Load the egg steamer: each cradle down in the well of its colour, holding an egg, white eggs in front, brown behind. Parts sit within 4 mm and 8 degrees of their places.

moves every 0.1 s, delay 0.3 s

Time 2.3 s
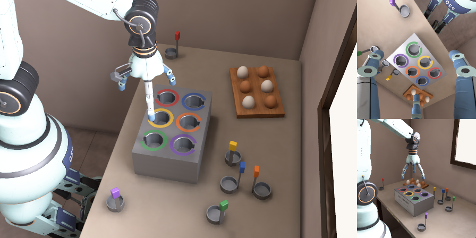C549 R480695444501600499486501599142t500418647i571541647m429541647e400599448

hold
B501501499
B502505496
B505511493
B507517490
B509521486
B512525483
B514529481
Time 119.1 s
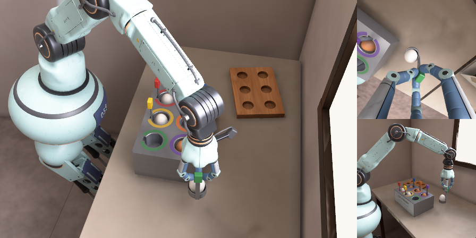C549 R511717396501600500488501401010t500497645i515507646m483508646e459626456

R476487520501544500500
R476487523501544500500
R476487526501543501500
R473487532501543501500
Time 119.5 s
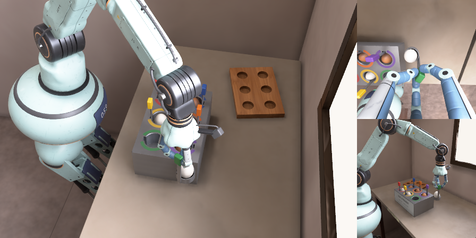C549 R500711404502600501429502430010t500497645i515507646m483508646e450615465

R470487539501541500500
R469489547500533500500
R470493551500525500500
R476500546501514501500t500511494i478493488m522493489
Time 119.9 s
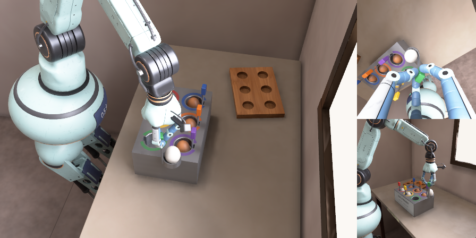C549 R489705417503600500401503488010t500497645i515507646m483508646e440606476

R484507536501506501500
R492511521
R497511510
R500509503
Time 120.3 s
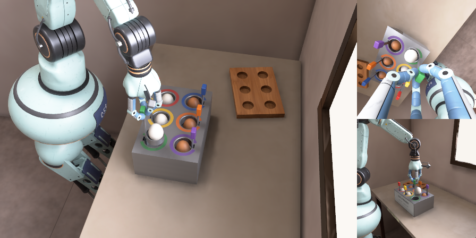C549 R477704437503600499402503519010t500497645i515507646m483509646e426599494

R500506501
R500504500
hold
hold
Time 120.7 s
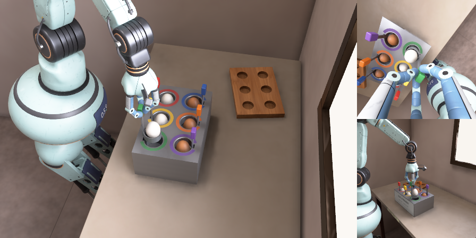C549 R475708442503600499402503520010t500497645i515507646m483509646e424599496

R500500500
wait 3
R501501499500501500500
R501503499500503500500
R501504500500504500500t500509494i477493487m522492488
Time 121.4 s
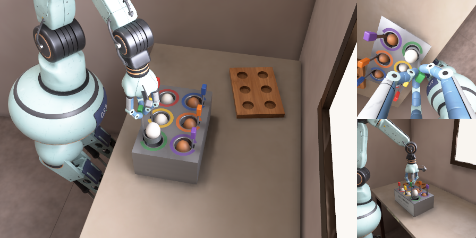C549 R475709442503600499402503520010t500497645i515507646m483509646e425599495

R500504500500503500500
R500504500
R500505500
R500505500
